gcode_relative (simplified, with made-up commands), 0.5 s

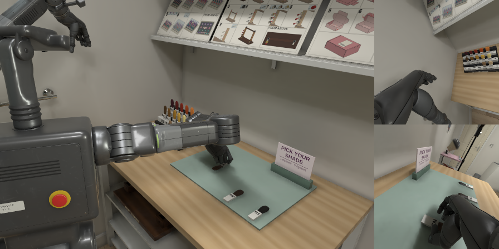R 264 -676 34, 10 -33 -94, -94 -35 2, 17, tips 17 25 107, 17 69 108, 7 44 74, -10 40 66, -21 39 59. L 511 -123 508, 7 -4 -100, -86 50 -8, 96, tips 15 12 123, 21 -106 124, 4 -106 125, -13 -107 122, -28 -104 102. Base. Camera -660 -179 650, 87 -30 -39, -31 -95 3

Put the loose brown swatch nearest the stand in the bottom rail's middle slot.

T1 G91 G1 X0.8 Y-0.2 Z-15.7 A0.0 B0.0 C0.0 S16.4
